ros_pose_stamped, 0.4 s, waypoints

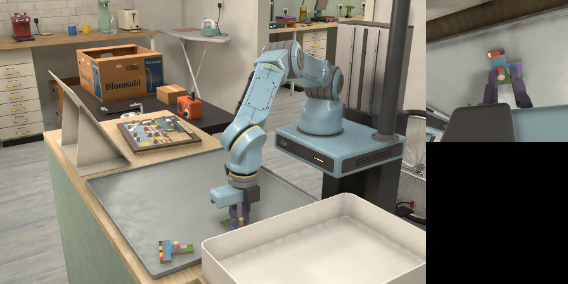R 639 371 889, 0 0 -100, 100 -1 0, 21. Base. Camera 1134 1109 1417, -46 -81 -36, -86 50 -2
pose: {position: {x: 0.6392, y: 0.3711, z: 0.8887}, orientation: {x: 0.711, y: 0.703, z: 0.000, w: 0.001}}
gripper: {position: 0.0206}
base: {forward: 0.0000, left: 0.0000, turn_left: 0.000}

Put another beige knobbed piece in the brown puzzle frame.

pose: {position: {x: 0.6397, y: 0.3707, z: 0.8893}, orientation: {x: 0.711, y: 0.703, z: 0.001, w: 0.001}}
gripper: {position: 0.0000}
base: {forward: 0.0000, left: -0.0001, turn_left: 0.000}
